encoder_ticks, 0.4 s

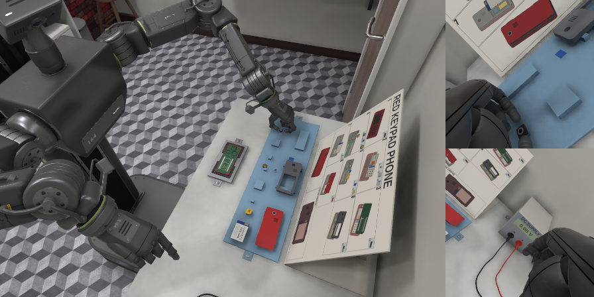R joints -13 122 26 120 95 -56 49, 475 -286 239, 0 0 -100, 100 0 0, 61, tips 13 -11 103, 13 89 104, 5 37 63, -9 34 56, -18 33 50. L joints 103 52 -123 98 59 -43 63, 593 261 10, 0 0 -100, -100 2 0, 10, tips 14 -23 91, 15 -55 92, 5 -37 62, -8 -34 55, -18 -33 50. Torso joints 610. Camera 702 -399 760, -28 55 -78, 93 37 -7
1904,3437,2347,3412,3134,1406,2602,61,13,-11,103,13,89,104,5,37,63,-9,34,56,-18,33,50,3219,2638,649,3163,2724,1561,2765,10,14,-23,91,15,-55,92,5,-37,62,-8,-34,55,-18,-33,50,610

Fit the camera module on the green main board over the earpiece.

1904,3437,2347,3412,3134,1406,2602,61,13,-10,103,12,89,104,5,36,63,-9,34,56,-17,33,50,3219,2638,649,3163,2724,1561,2765,1,14,-28,91,16,-47,92,5,-37,62,-8,-34,56,-18,-33,50,610
